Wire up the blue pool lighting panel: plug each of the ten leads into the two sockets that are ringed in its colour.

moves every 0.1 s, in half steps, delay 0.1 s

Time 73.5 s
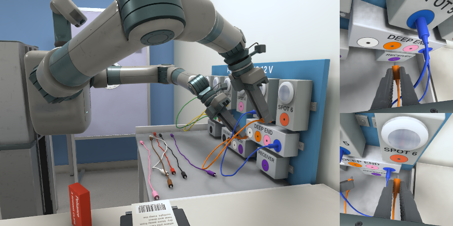C510 R576538429549587510520500402014e491473355 L569562463559571461517443420014e494503566

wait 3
R497496505 L497498503
hold
hold
L497498503
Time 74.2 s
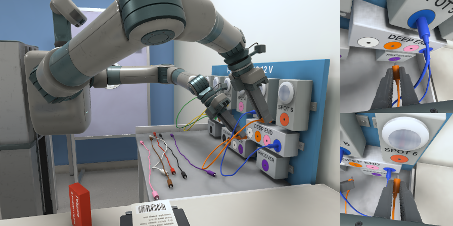C510 R576538430549587510520500402014e491473355 L569562463559571461517443420014e494503566

hold
hold
R509498504 L509498504
R523498507 L523498507
R539498510 L539498510
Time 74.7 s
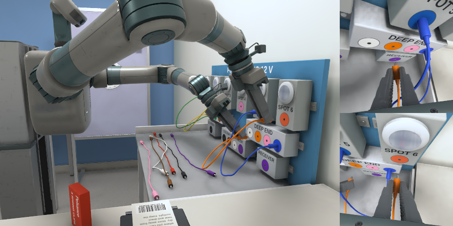C510 R577538430549587510520500402014e492473356 L571562464559571461517443420014e494503566

R548498513 L550498513500500498500
R546498512500500498500 L546498512
R541498511501500496500 L541496509501498496500
R533496509501500494500 L533496507
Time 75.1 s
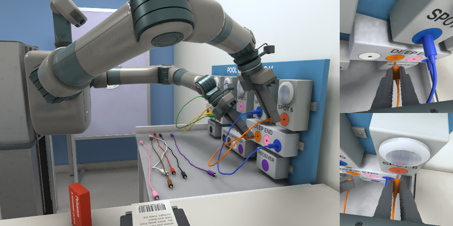C510 R585539432549587510520500402014e496474361 L578562466559571462516443420014e494504564

R529498508502500492500 L529496506501496494500
R533498509501500488500 L533498509502494490500
R539500509501500484500e512504513 L539500509501492486500
R539500509503500488500e512504513 L539500509500494490500
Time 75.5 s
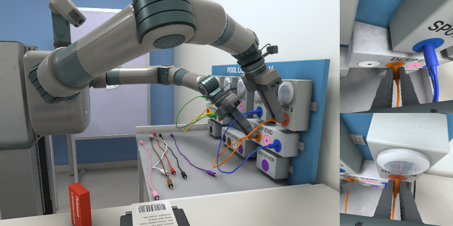C510 R588539432552585510520500402014e497475362 L581562466562570464516443419014e495504562

R533498507501500494500 L533498507499496496500
R533498507500500498500 L533498507498500500500
R531496507500500500500 L533498509498502500500
hold
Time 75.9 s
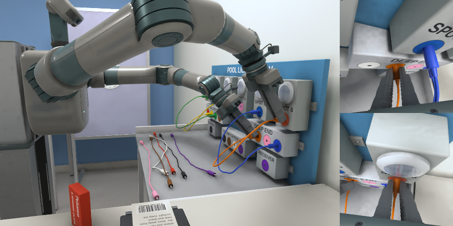C510 R588538432549587510520500402014e499474365 L581562466560571463517443419014e495505561

hold
hold
L533498507499496494500
hold
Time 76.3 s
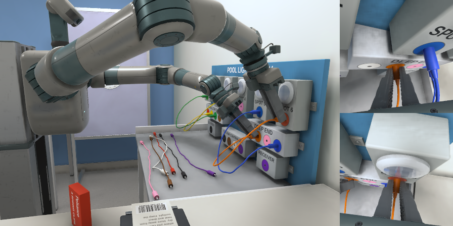C510 R588538432548587510520500402014e499474365 L581562466559571462516443419014e495505561

hold
R525498507 L525498507
R517498506501502494500 L517498506499498496500
R507498504 L507498504
R502498502501500496512 L500498502498498498512
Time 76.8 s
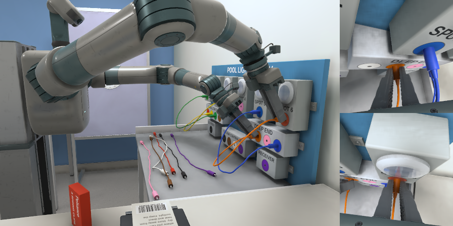C510 R588538432549587510520500402014e499474364 L581562466559571462516443419014e495504562

R500498502 L500498502
hold
hold
R495498503 L494498501
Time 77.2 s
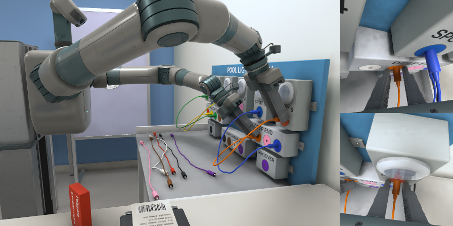C510 R589538433550586510520500402026e498473363 L582562466560571462517443420026e495504563

R492494500 L489490504
R488486499 L481480510
R480476498 L463460519
R474470498 L445444529
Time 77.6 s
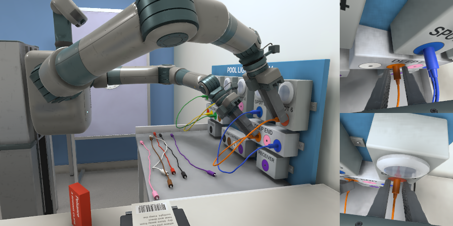C510 R588537432550586510520500402026e497473362 L580560467560570462517443420026e494502565

R468468497500502500500 L426424539
R466468499 L412414548e472436574
R459474501500506500500 L405418561501494504500
R449482507500512502500 L402430575503486507500
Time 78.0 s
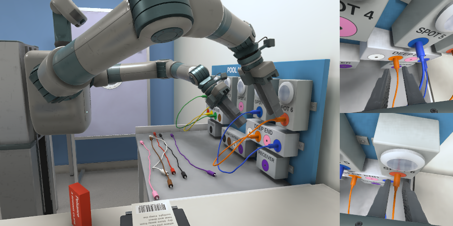C510 R583533432550586510519500402026e494471360 L568548474560570462517443420026e490493576

R439490517500520500500e494476507 L402452593506476511500
R429500525500528500500 L402472610509466514500
R421508532500532500500 L404488622511460517500
R417512535500536502500 L404498629513454517500
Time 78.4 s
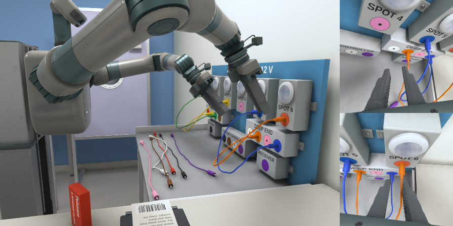C510 R573532435551586503506500400026e493467360 L552542489561575474533447422026e484485587

R414518537500538502500 L405502633512452519500e463458549
R412520536500538502500 L407504633512452519500e461458547
R412522536500538500500 L407504635512452519500
R412522536500538500500 L405504635512452519500
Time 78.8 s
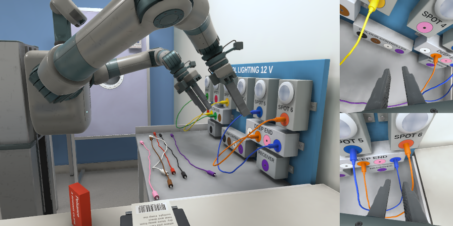C510 R559536440550586493485500401026e496463367 L538543510557582494556455430026e477478595

R414522537500538500500e527472565 L405510633514450519500
R414522537500538502500 L408520631514450519500
R417520535500538502500 L411536628514450521500
R419520533500540502500 L412550624512450521500e473508537
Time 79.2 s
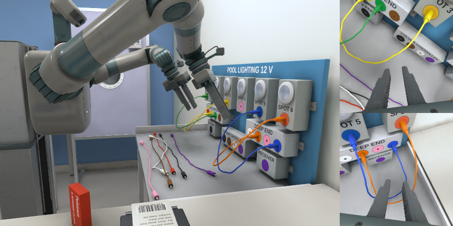C510 R546539446548586482465500406026e499459377 L524545530548587514577466446026e471475602

R421522534500540500500 L412560622512450519500e475516538
R421526532500540500500 L412566620512452519500e475524538
R423532532500538500500 L415570619512452519500e475530540
R423540532500538502500 L415570617512452519500e475538542
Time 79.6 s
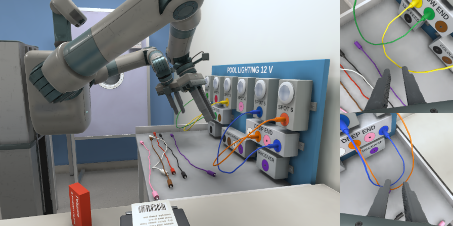C510 R534543451543586473446500416026e504456390 L510556549533590530592478466026e467478609

R421546532500538502500 L417572617512452519500e472542543
R424552530502538502500 L416572615514452519500
R424552530500538500500 L418572613512452519500
R429552527500538500500 L422576606512452519500
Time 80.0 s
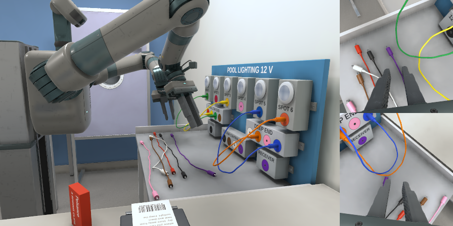C510 R522551456536586464429500429026e509457404 L497567568514590542599489491026e462485617

R437544525500536500500 L439582593513454517500
R449536519502534500500e515518561 L457586577511460517500
R464524513502526500500 L492580554510468512500
R478514506502520500500 L525568536507476508500
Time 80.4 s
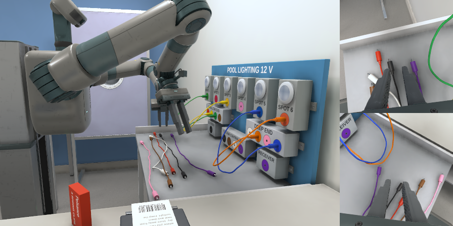C510 R513558460529586458417500444026e511460415 L490581581495588548599498514026e459494621

L552550524505486505500e527528481
L568532519e527516477
L563516514
L547508508
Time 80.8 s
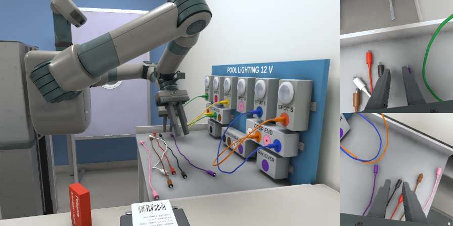C510 R512559460526587457415500448026e512460416 L499588585489586549598501520026e463498618

L528504504
hold
hold
hold
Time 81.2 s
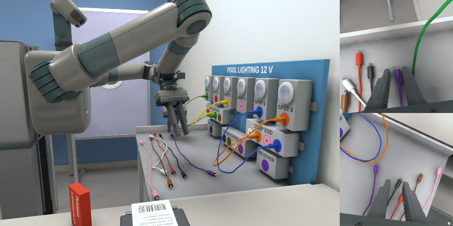C510 R512559460526587458415500448026e512460416 L503589586490586549598500520026e464498617

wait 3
R498500498 L498498498
R499500496 L499496496
hold
hold
L498498498
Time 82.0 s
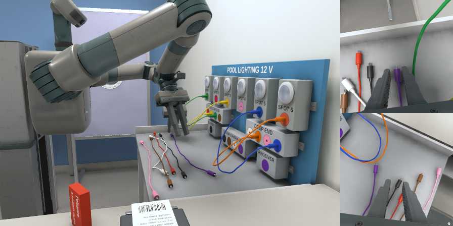C510 R512559460526587458415500448026e512460416 L503588585490586549598500520026e464498617

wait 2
L498508498
L498518498
L498528498
L498532498
